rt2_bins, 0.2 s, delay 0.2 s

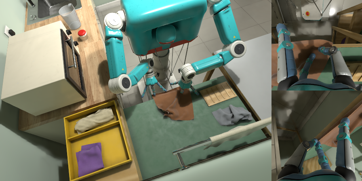R 288 -146 762, 66 -2 -75, 75 -3 66, 0, tips 0 -6 125, 81 0 120, 0 2 126, -84 0 118. L 320 52 763, 1 0 -100, -71 70 0, 15, tips 0 14 123, 90 0 114, 0 -14 123, -95 0 109. Base. Camera 774 -264 1773, -48 0 -88, 25 96 -14

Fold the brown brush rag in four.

0 128 128 127 128 128 128 151 128 112 129 132 128 126 128 151 127 128 128 128 128 130 136 128 128 128 141 128 123 129 128 128 128 128 133 129 128 128 128 128 128 128
